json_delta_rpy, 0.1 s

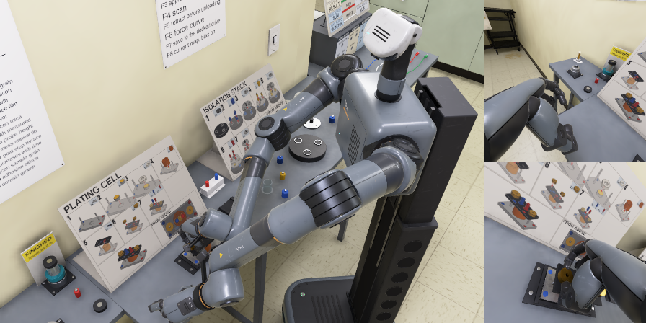R 586 87 57, 1 0 -100, 53 -85 0, 9, tips 14 28 107, 25 63 109, 6 45 63, -14 43 56. L 637 309 129, 24 -60 -77, -86 -49 12, 23, tips 17 -19 108, 26 -73 109, 6 -44 75, -13 -41 67. Base. Camera 505 948 1167, -6 -74 -67, -100 8 0

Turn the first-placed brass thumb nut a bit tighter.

{"right": {"grip": 0.00, "thumb": {"thumb_x": -1.6, "thumb_y": -3.7, "thumb_z": 3.1}, "index": {"index_x": 1.0, "index_y": 3.3, "index_z": 3.4}}}
